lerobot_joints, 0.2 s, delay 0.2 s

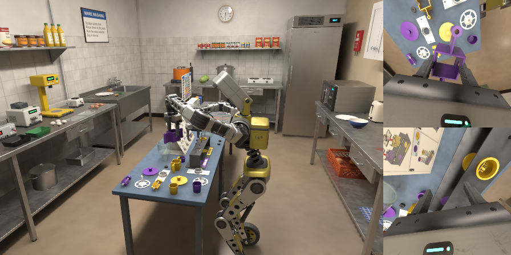R joints 89 55 -90 106 -91 89 -79, 435 -246 152, 0 0 -100, -77 -64 0, 76. L joints 129 43 -108 92 118 -100 106, 440 219 355, 0 1 -100, -86 50 0, 60. Torso joints 373. Base. Camera -35 1597 875, 24 -92 -32, -97 -25 -2
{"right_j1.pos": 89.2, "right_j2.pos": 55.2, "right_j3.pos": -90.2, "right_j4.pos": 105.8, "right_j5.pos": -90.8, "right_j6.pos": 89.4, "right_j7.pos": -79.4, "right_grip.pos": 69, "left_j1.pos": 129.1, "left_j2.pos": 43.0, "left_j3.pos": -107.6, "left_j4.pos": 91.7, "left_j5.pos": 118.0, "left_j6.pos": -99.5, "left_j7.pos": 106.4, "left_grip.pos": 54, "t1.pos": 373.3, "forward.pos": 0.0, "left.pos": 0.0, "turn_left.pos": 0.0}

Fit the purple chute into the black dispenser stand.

{"right_j1.pos": 85.3, "right_j2.pos": 35.6, "right_j3.pos": -90.9, "right_j4.pos": 91.9, "right_j5.pos": -94.0, "right_j6.pos": 86.3, "right_j7.pos": -67.4, "right_grip.pos": 69, "left_j1.pos": 129.1, "left_j2.pos": 43.0, "left_j3.pos": -107.6, "left_j4.pos": 91.7, "left_j5.pos": 118.0, "left_j6.pos": -99.6, "left_j7.pos": 106.4, "left_grip.pos": 45, "t1.pos": 373.4, "forward.pos": -0.2, "left.pos": 0.0, "turn_left.pos": 0.0}
